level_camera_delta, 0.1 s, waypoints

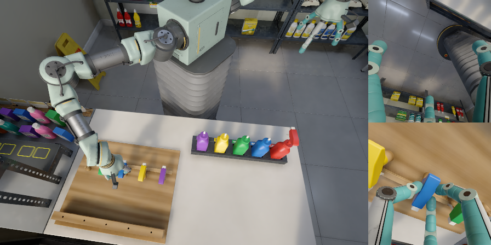R -295 807 200, 0 100 0, -99 0 14, 20, tips 0 -22 146, 12 10 144, -13 11 144. L 493 463 623, 0 100 0, -69 0 -72, 142, tips 0 82 147, 71 -41 147, -71 -41 147. Base. Camera 879, -1 88 48, 100 1 0

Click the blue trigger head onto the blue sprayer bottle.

R500493500501500499485t500519491i491485492m509486493 L500500500500500500500 B500500500
